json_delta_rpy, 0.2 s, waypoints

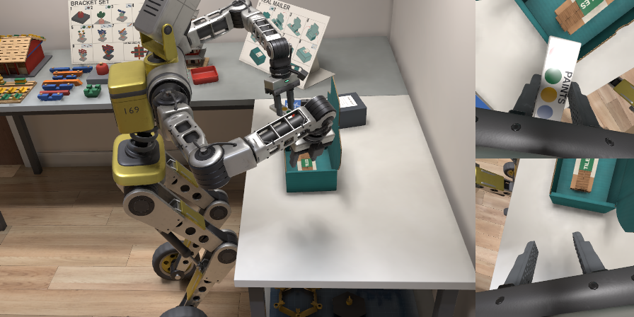R 378 -363 193, -9 40 -91, 97 23 0, 50. L 412 -13 146, 5 -12 -99, -88 -48 1, 39. Base. Camera 83 -1478 1017, 9 81 -58, 98 -16 -8

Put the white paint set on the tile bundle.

{"right": {"position": {"x": 0.4, "y": 0.4, "z": 0.1}, "rotation": {"roll": 0.1, "pitch": -0.1, "yaw": 0.0}}, "left": {"position": {"x": 4.2, "y": -54.0, "z": -15.0}, "rotation": {"roll": -1.8, "pitch": -0.4, "yaw": -19.0}, "grip": 0.33}}
